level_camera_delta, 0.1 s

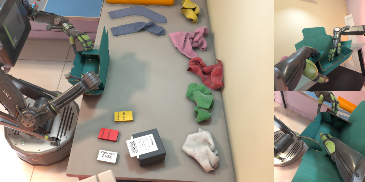R -248 1090 834, -26 96 -6, 8 9 99, 29, tips 55 104 74, 27 143 96, 4 154 102, -18 145 97, -39 123 85. L -292 1026 1048, 30 66 -69, -70 64 31, 86, tips 15 4 124, 21 -97 125, 4 -98 125, -12 -98 122, -28 -98 105. Base. Camera 1853, 0 79 61, 100 0 0

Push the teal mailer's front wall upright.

R496510495496501505498t500500500i500500500m499497503r500494507l500499500 L511496488505502504501t500500500i500500500m500500500r500500500l500500500 B500500500
